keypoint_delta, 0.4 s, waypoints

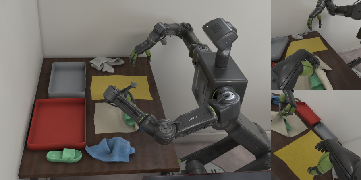R 87 980 1715, -1 100 0, -95 -1 -33, 69, tips 15 5 124, 21 89 126, 4 89 125, -13 89 121, -27 92 108. L 42 1043 1408, 52 85 14, 15 7 -99, 0, tips 17 -52 120, 25 -57 126, 4 -55 124, -13 -52 122, -27 -54 109. Base. Camera 1935, 3 56 83, 100 -6 0

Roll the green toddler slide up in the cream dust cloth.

R500500500505500501496500498t500501500i500499500m501500500r500499500l500500500 L458525495522485503521485503t503481489i495518492m501506497r500499500l500500500 B500500500
